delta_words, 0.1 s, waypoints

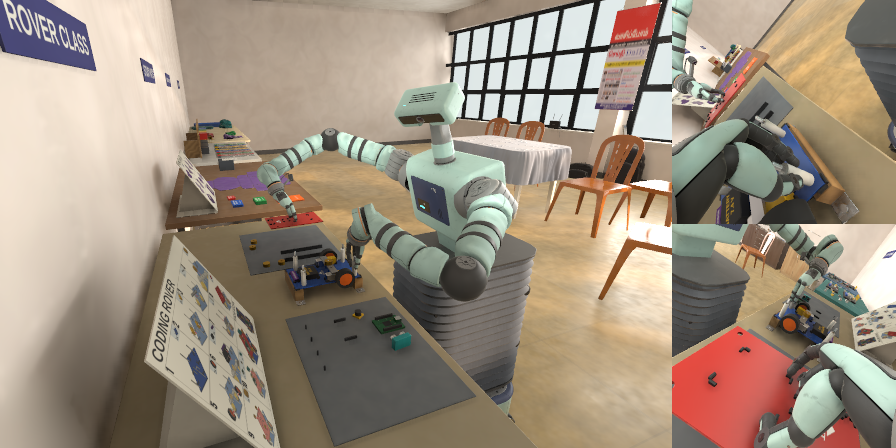R -168 455 1270, 29 95 11, 36 0 -93, 33, tips 14 10 93, 14 73 93, 6 38 53. L 49 487 949, -1 100 2, 35 2 -94, 6, tips 13 -29 105, 20 -47 105, 5 -47 105. Base. Camera 560, 0 35 94, 100 1 0

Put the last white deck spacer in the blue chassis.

R right 33 up 33 near 83 tipaway 0 close 14t500518494i501478492m500500500 L up 3 tipaway 0 open 4t500503500i499498500m500498500 B500499500
